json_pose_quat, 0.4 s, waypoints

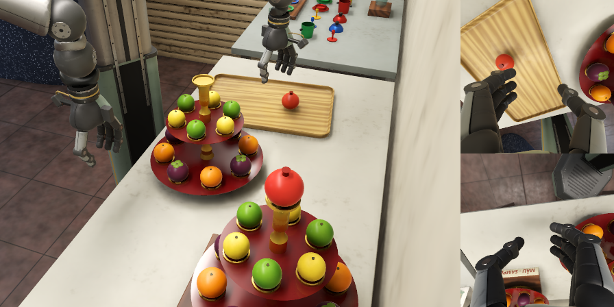R 419 -284 985, -1 0 -100, -54 84 0, 44, tips 0 -31 145, 23 29 146, 0 30 146, -23 29 146. L 354 286 979, 0 -1 -100, 19 -98 1, 70, tips 0 45 145, 23 -43 146, 0 -43 146, -23 -43 147. Base. Camera 1198 -473 1585, -63 45 -63, 58 82 0
{"right": {"position": [0.419, -0.284, 0.985], "rotation": [0.002, 0.283, -0.959, -0.002], "gripper": 0.044, "thumb": [0.000, -0.031, 0.145], "index": [0.023, 0.029, 0.146], "middle": [0.000, 0.030, 0.146], "ring": [-0.023, 0.029, 0.146]}, "left": {"position": [0.354, 0.286, 0.979], "rotation": [0.005, 0.995, 0.097, -0.001], "gripper": 0.070, "thumb": [0.000, 0.045, 0.145], "index": [0.023, -0.043, 0.146], "middle": [0.000, -0.043, 0.146], "ring": [-0.023, -0.043, 0.147]}, "base": [0.000, 0.000, 0.000]}

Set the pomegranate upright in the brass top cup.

{"right": {"rotation": [0.003, 0.283, -0.959, -0.001], "middle": [0.000, 0.031, 0.146]}, "left": {"position": [0.329, 0.393, 0.892], "rotation": [0.003, 0.972, 0.236, -0.001], "gripper": 0.071, "thumb": [0.000, 0.044, 0.145], "middle": [0.000, -0.043, 0.147]}}
